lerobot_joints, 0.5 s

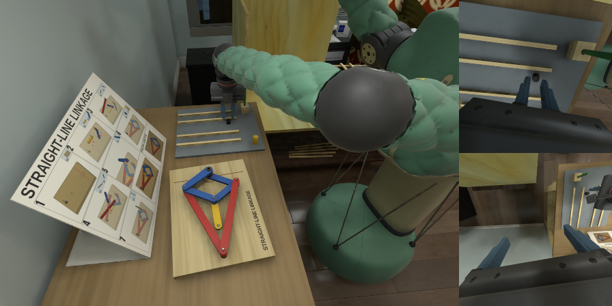R joints -18 126 26 100 124 -88 23, 685 -511 321, 0 0 -100, 0 100 0, 110. L joints 108 4 -105 95 -74 75 -19, 669 -239 49, 0 1 -100, -97 26 0, 21. Torso joints 476. Camera 845 466 576, -17 -69 -71, -97 26 -1
{"right_j1.pos": -17.7, "right_j2.pos": 125.8, "right_j3.pos": 26.2, "right_j4.pos": 99.7, "right_j5.pos": 123.8, "right_j6.pos": -88.2, "right_j7.pos": 23.0, "right_grip.pos": 100, "left_j1.pos": 107.8, "left_j2.pos": 4.2, "left_j3.pos": -105.5, "left_j4.pos": 94.8, "left_j5.pos": -73.6, "left_j6.pos": 75.2, "left_j7.pos": -18.7, "left_grip.pos": 19, "t1.pos": 476.3}

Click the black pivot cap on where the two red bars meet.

{"right_j1.pos": -17.6, "right_j2.pos": 125.7, "right_j3.pos": 26.2, "right_j4.pos": 99.7, "right_j5.pos": 123.8, "right_j6.pos": -88.2, "right_j7.pos": 23.0, "right_grip.pos": 100, "left_j1.pos": 106.4, "left_j2.pos": 3.9, "left_j3.pos": -106.5, "left_j4.pos": 95.0, "left_j5.pos": -75.1, "left_j6.pos": 73.9, "left_j7.pos": -18.1, "left_grip.pos": 19, "t1.pos": 476.4}
